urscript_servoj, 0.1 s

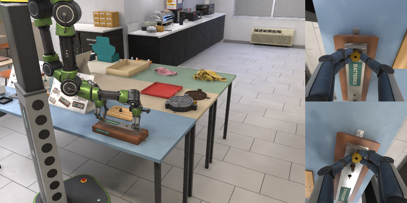R joints 32 -11 92 40 -75 95, 383 -334 91, -1 0 -100, -72 -70 1, 15, tips 0 -17 145, 12 15 145, -12 15 146. L joints -69 -4 85 -40 -83 -86, 271 -77 90, -1 0 -100, 94 34 -1, 15, tips 0 17 145, 12 -15 146, -12 -15 146. Torso joints 817. Base. Camera -407 -1579 902, 54 74 -40, 80 -60 -2
servoj([0.5671, -0.1864, 1.6080, 0.6947, -1.3111, 1.6605]) # right
rq_move(224) # right
set_thumb([0.000, -0.017, 0.145]) # right
set_index([0.012, 0.015, 0.145]) # right
set_middle([-0.012, 0.015, 0.146]) # right
servoj([-1.1994, -0.0653, 1.4866, -0.6968, -1.4440, -1.4946]) # left
rq_move(225) # left
set_thumb([0.000, 0.017, 0.145]) # left
set_index([0.012, -0.015, 0.146]) # left
set_middle([-0.012, -0.015, 0.146]) # left
set_torso([0.817])
set_base([0.000, 0.000, 0.0000])

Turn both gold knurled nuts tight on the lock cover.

servoj([0.4969, -0.2799, 1.6886, 0.5331, -0.9000, 2.2457]) # right
rq_move(255) # right
set_thumb([0.000, -0.006, 0.140]) # right
set_index([0.012, 0.011, 0.144]) # right
set_middle([-0.012, 0.009, 0.144]) # right
servoj([-1.1654, -0.1679, 1.5873, -0.6319, -1.0462, -2.0060]) # left
rq_move(255) # left
set_thumb([0.000, 0.004, 0.140]) # left
set_index([0.012, -0.009, 0.144]) # left
set_middle([-0.012, -0.007, 0.143]) # left
set_base([0.000, 0.000, -0.0005])
